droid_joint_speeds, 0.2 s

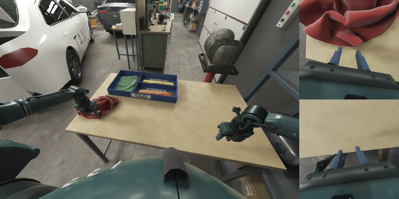R joints 74 65 -100 110 -109 67 45, 412 -304 112, 9 0 -100, 9 -100 1, 40. L joints 53 64 -76 78 76 -63 21, 470 452 58, 10 1 -100, 10 -99 0, 43. Torso joints 497. Base. Head 10 45. Camera 109 14 627, 70 12 -71, 17 -98 0

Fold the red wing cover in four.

[0.00, 0.00, 0.00, 0.00, 0.00, 0.00, 0.00, 0.64, 0.03, -0.12, -0.24, -0.18, -0.03, 0.23, 0.46, 0.64, 0.001, 0.000, 0.000, 0.00, 0.00, 0.00]
